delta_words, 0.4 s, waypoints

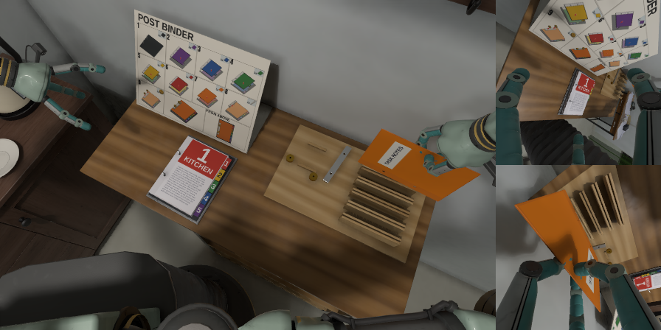R 368 598 271, -7 98 18, -100 -6 -6, 11, tips 0 -19 147, 1 1 138, -19 6 147. L -421 632 466, 70 71 12, 57 -65 50, 142, tips 0 82 147, 71 -41 147, -71 -41 147. Base. Camera 866, -2 92 40, 100 3 0

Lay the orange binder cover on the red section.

R left 108 down 21 away 5 tipnear 5 cw 13 tipleft 20 open 3t500502499i490495491m504502500 L right 0 B500500500
